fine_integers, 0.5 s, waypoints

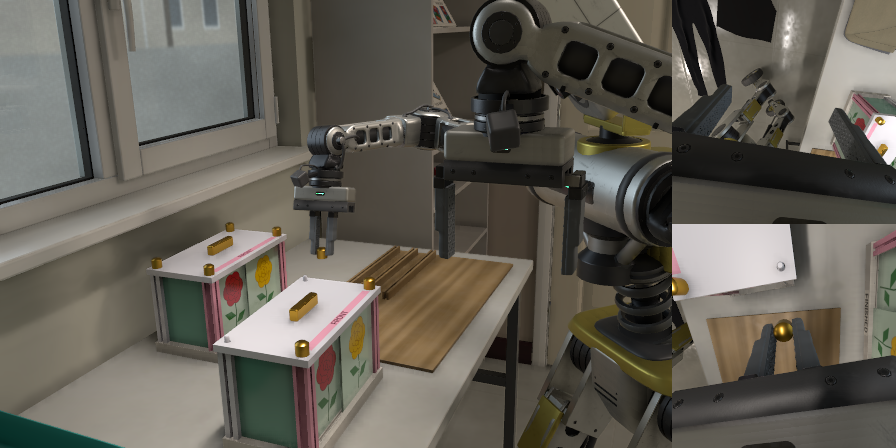R 422 -338 226, 15 21 -97, 82 -57 0, 20. L 379 301 413, 0 0 -100, 71 -71 0, 110. Base. Camera 686 859 626, -23 -93 -28, -97 25 -4
42232,-33791,22559,-26574,-13910,-3467,1979,37943,30053,41328,-28982,-12044,24,11000,0,0,0

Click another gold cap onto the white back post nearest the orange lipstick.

54656,-18595,25551,-26869,-13472,-3543,0,37952,30058,41325,-28989,-12045,36,11000,-4,0,1
